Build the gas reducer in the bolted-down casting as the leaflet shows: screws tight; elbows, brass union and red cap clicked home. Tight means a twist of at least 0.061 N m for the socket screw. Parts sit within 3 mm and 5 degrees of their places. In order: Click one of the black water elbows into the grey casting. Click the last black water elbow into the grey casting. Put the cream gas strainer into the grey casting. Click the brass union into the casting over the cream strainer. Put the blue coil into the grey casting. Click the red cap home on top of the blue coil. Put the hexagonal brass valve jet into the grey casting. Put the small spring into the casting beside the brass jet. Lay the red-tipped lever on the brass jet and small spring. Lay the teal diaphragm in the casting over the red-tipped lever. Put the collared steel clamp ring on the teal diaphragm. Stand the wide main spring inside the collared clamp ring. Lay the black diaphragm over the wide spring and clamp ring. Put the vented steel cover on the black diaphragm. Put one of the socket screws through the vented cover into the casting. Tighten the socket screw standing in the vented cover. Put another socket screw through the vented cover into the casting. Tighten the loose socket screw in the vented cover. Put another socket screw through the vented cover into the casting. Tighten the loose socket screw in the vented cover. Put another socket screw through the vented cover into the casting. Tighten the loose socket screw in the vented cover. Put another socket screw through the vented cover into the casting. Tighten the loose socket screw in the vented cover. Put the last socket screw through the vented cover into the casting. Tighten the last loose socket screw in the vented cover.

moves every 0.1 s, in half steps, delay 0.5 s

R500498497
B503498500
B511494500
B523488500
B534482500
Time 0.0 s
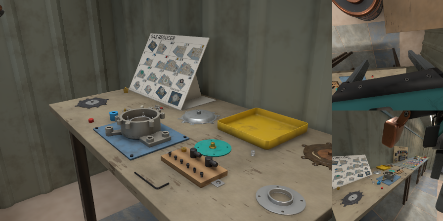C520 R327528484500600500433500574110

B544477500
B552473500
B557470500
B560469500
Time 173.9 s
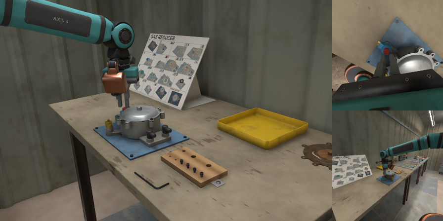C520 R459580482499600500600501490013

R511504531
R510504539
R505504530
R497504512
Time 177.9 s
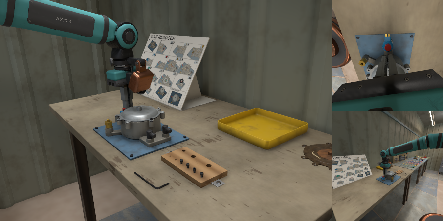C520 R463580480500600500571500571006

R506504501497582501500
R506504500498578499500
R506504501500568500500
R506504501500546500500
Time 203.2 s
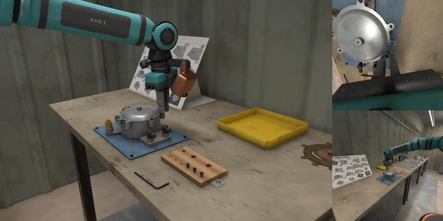C520 R493580464500600500558500582012

R530502359501422502500
R535522339500410500503
R538534329498404501500
R538538325498402498500
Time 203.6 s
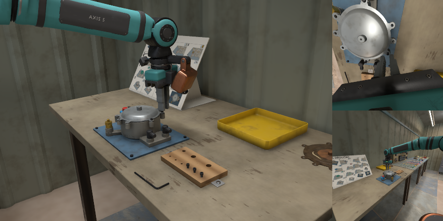C520 R493577463500600500555500583012

R538540326498402500500
R534538337500408500500
R530536359500420500500
R524536392500438500500
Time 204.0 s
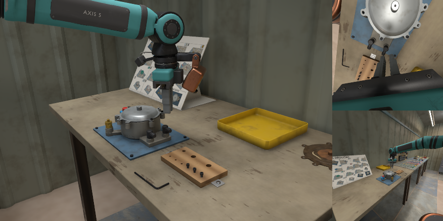C520 R497574444500600501522499598014

R516542426498458499500
R511542458498476499500
R505538480498488499500
R503526492
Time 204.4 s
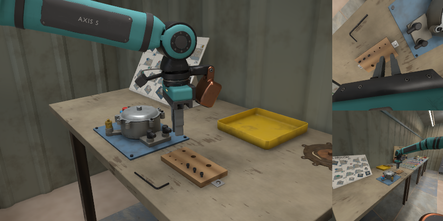C520 R503580417500600500471500596015

hold
R502508501
hold
hold
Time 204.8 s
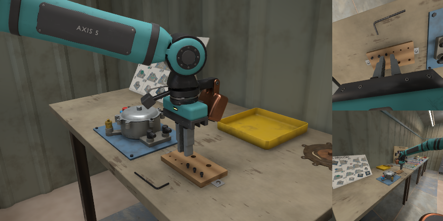C520 R506585402500600501445499584015

hold
hold
hold
hold
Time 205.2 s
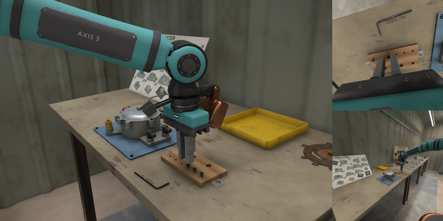C520 R506588401500600500443500582015

hold
R501502503
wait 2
R499516504
R498528503
R498534503
R501528503
R502520501
R502512501500500500494
hold
R502504501500500500495
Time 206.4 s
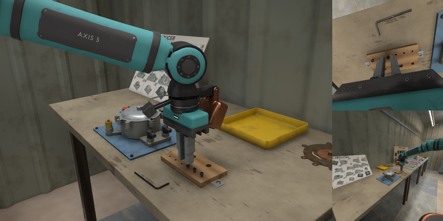C520 R506590402500600500443500582015

hold
R501502503499500502497
hold
R501500503
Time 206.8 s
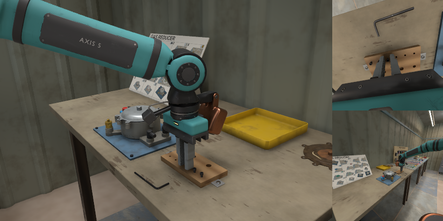C520 R506593402500600500443500582011

R502484501500500500500
R498466503
R484456520500498500500
R465454544500496500500
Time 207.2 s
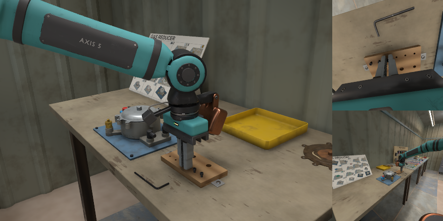C520 R506593402500600500443500582007

R438458576500494500500
R415460604500492500500
R399462622500490500500
R389462632500490500500
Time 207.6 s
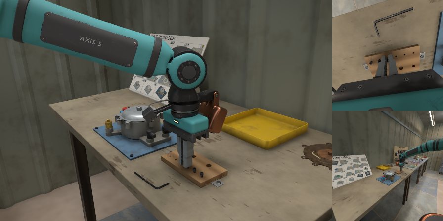C520 R506591402500600500443500582006

R387460635500488500500
R385460636502488501500
R385462636502488501500
R387466635502488501500
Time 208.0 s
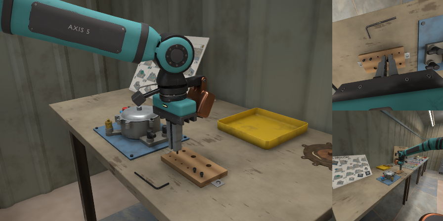C520 R498584411500600500441500581006

R389476631502490501500
R396488625502490501500
R416504602501492501500
R438520576
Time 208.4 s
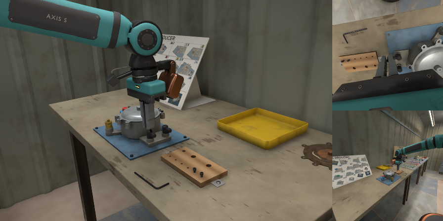C520 R481577431501600499436501577006

R466526545500496503500
R483526523
hold
R500512503501500501500
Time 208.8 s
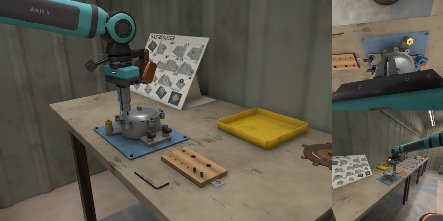C520 R463572452501600500432501573006

hold
hold
hold
hold
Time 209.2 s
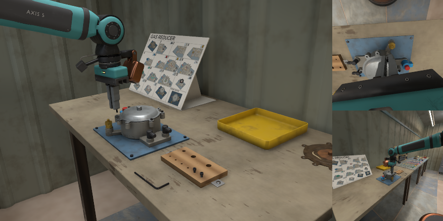C520 R455575461500600499430501571006

hold
hold
hold
R504504499
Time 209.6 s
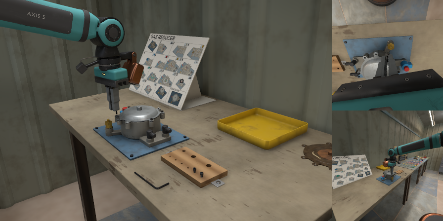C520 R455576462500600500430500571006

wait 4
R503506500506500500500
R503510500510500501500
R501512499510500501500
R501514499507500501500
R503514500
R503514500
hold
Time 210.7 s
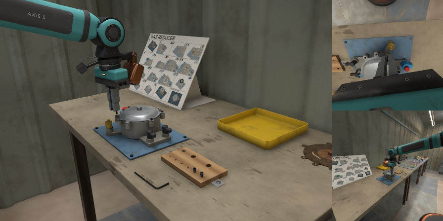C520 R455576461500600500430500571006

R503508500
hold
hold
R503510500
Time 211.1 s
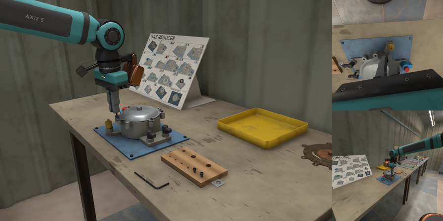C520 R455577461499600505430496571006

R503516500500502500500
R503516500500518500500
R501512501500540500500
R500508503500568500500
R500508503499590502500
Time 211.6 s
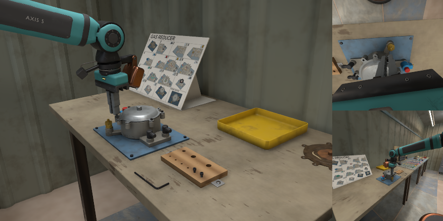C520 R455578461499600505430496571006

R501508506500608503500
R502508505501618503500
R502508507500624500500
R503508507500624500500
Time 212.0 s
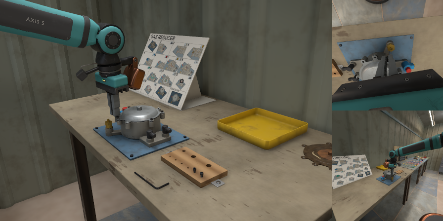C520 R455580461500600505433496574006

R504508506500616500500
R505506505500602500506
R505506503501572502500
hold
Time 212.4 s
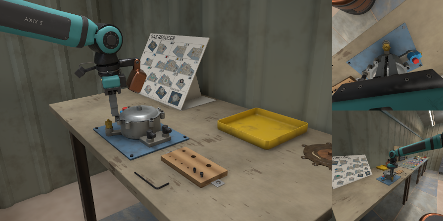C520 R455580462502600505481496598006

hold
R501502502
R493504507496502505500
R484502509495500511500
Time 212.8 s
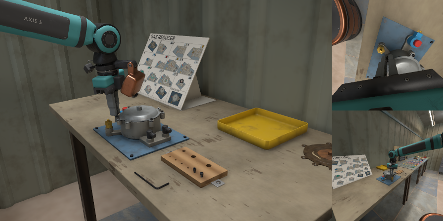C520 R455580463505600503542495590012

R477504502
R475504489497500507500
R481504474
R492502464
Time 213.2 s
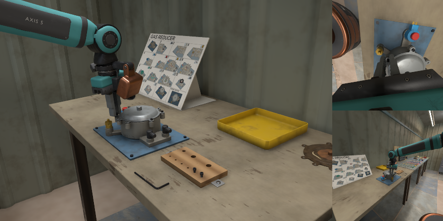C520 R455580463505600502558496582012

R514502461
R532502465
R535504477
R530504493
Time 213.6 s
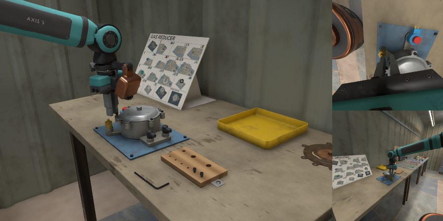C520 R452580464500600500558500581012

R510502507
R492502516
R479502522
R473502524
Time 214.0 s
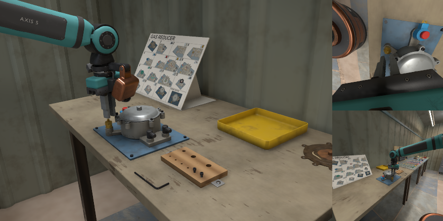C520 R452580458500600500558500581012

R479502515
R491502501
R511502485
R529502475
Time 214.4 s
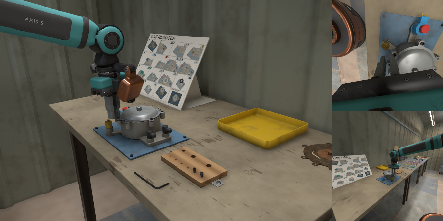C520 R455580457500600500558500581012

R533502481
R528504495
R509504509
R492504516
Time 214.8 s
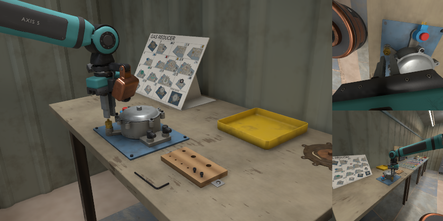C520 R451580460500600499558500581012

R479504522
R473504524
R479502515
R491502501
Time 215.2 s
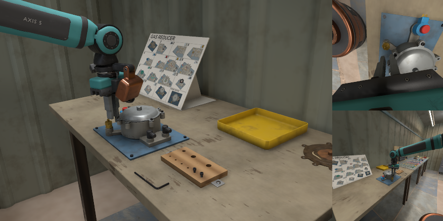C520 R455580457500600500558500581012

R511502485
R527502476
R533504481
R528504495
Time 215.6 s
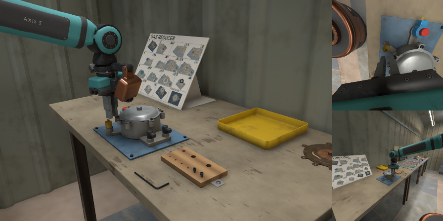C520 R452580459500600499558501581012

R510504507
R492502516
R479502522
R471502525
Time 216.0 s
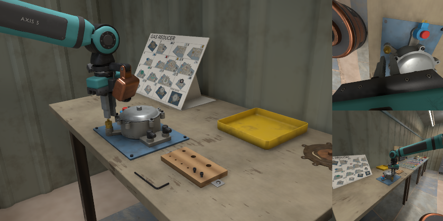C520 R452580458500600500558500581012

R478502521
R488502514
hold
hold
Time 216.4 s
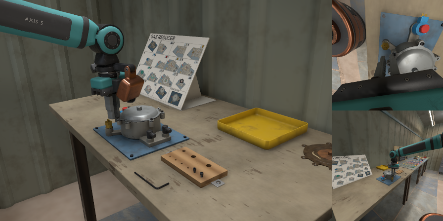C520 R455580457500600500558500581012

hold
R503504493
R505504487
R516504478
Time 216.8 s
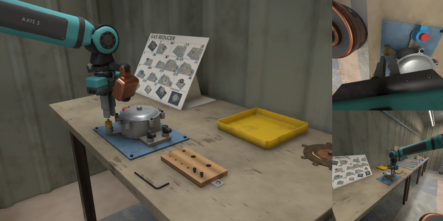C520 R451580460500600499558500581012

R529502475
R534504483
R528504495
R510504507
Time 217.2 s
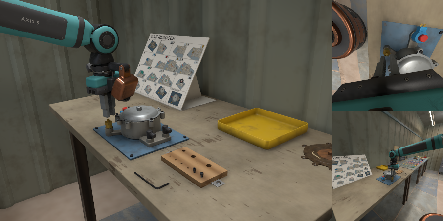C520 R451580460500600500558500581012

R493502515
R481502521
R473502524
R479502515
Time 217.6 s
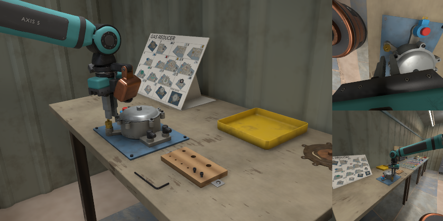C520 R454580457500600500558500581012

R490502503
R511502485
R527502476
R533502481
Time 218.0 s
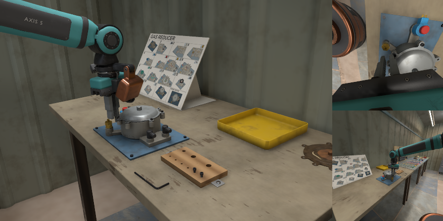C520 R454580458500600499558501581012

R528504495
R510504507
R492502516
R479502522
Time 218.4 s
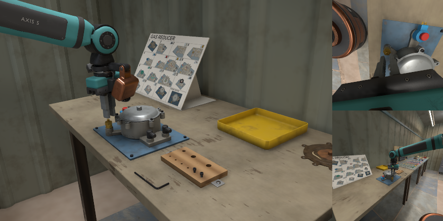C520 R451580459500600500558500581012

R473502524
R479502515
R491502501
R511502485
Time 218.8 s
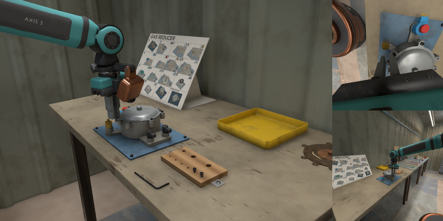C520 R455580457500600500558500581012

R527502476
R533504481
R528504495
R510504507
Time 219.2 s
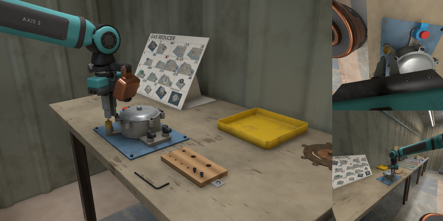C520 R451580459500600499558501581012

R492502516
R479502522
R473502524
R479502515
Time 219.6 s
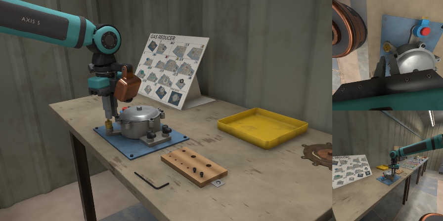C520 R454580457500600500558500581012

R491502501
R511502485
R527502476
R533504481
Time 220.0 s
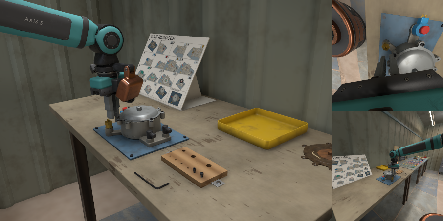C520 R454580458500600499558501581012

R528504495
R510504507
R492502516
R479502522
